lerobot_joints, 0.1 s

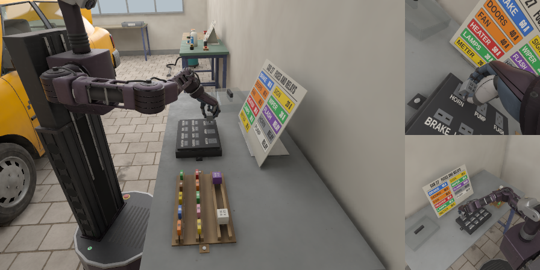R joints 87 4 -93 94 50 -77 78, 498 143 77, 0 0 -100, 96 29 0, 23, tips 13 20 105, 20 56 105, 5 56 105, -9 35 47, -18 35 43. Torso joints 619. Base. Camera 698 -755 526, -22 83 -51, 97 24 -2
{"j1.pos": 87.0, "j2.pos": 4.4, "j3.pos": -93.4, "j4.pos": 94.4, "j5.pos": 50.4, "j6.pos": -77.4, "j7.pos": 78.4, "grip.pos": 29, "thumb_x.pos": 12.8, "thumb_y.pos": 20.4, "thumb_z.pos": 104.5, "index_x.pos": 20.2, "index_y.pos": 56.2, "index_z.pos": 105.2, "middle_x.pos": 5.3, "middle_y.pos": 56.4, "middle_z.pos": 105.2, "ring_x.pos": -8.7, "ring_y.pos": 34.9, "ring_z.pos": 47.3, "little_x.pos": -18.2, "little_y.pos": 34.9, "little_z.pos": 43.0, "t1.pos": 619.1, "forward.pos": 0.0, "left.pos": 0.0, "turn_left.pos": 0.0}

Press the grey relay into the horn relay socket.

{"j1.pos": 87.0, "j2.pos": 4.4, "j3.pos": -93.6, "j4.pos": 94.3, "j5.pos": 50.3, "j6.pos": -77.2, "j7.pos": 78.5, "grip.pos": 10, "thumb_x.pos": 13.7, "thumb_y.pos": 34.1, "thumb_z.pos": 100.7, "index_x.pos": 19.4, "index_y.pos": 50.0, "index_z.pos": 103.5, "middle_x.pos": 5.0, "middle_y.pos": 50.1, "middle_z.pos": 103.1, "ring_x.pos": -8.9, "ring_y.pos": 35.1, "ring_z.pos": 47.1, "little_x.pos": -17.7, "little_y.pos": 34.1, "little_z.pos": 43.6, "t1.pos": 620.0, "forward.pos": 0.0, "left.pos": 0.0, "turn_left.pos": 0.0}
